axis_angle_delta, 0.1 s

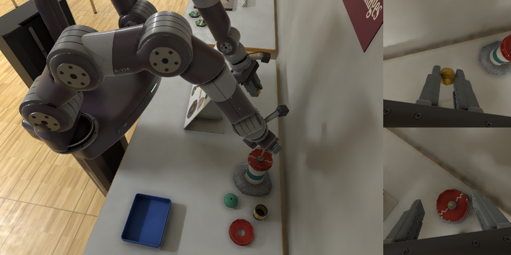R 533 86 274, 29 47 -83, 85 -52 1, 79. L 450 273 302, 51 11 -85, -15 -97 -21, 24. Base. Camera 501 -413 917, -26 56 -78, 92 39 -3

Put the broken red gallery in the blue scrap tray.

right position: 0.0 0.0 -0.1; rotation: -0.23 0.95 0.21 0.2
left position: 0.0 0.0 0.0; rotation: 0.69 -0.69 0.25 0.1; gripper: 1.5
base: 0.0 0.0 0.0
